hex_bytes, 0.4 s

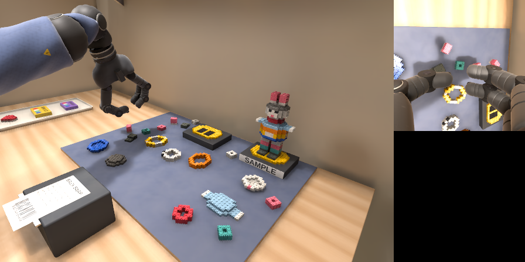R -200 245 676, 19 91 37, 71 -39 59, 19, tips 0 -22 159, 15 20 160, -15 20 160. Base. Camera 356, 1 43 90, 100 -2 0

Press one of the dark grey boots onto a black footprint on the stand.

78E7379429C569DE14DFE800800800800800800800800800800800800
